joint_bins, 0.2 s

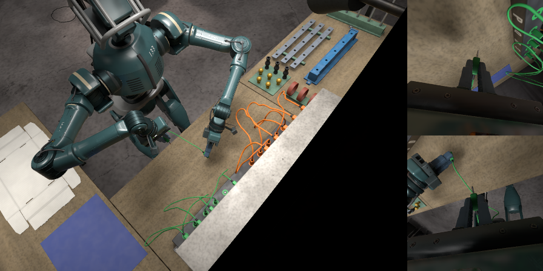R joints 101 55 -86 123 -70 80 -96, 363 -135 272, -1 33 -94, -26 -91 -32, 11. L joints 79 31 -100 98 -88 38 -81, 461 -22 97, 9 -63 -77, 59 -59 55, 11. Torso joints 392. Base. Camera 870 -337 1134, -40 31 -86, 72 68 -9

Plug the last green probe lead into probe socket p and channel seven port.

135 122 137 105 119 135 108 0 118 126 137 118 142 116 163 0 128 128 128 128
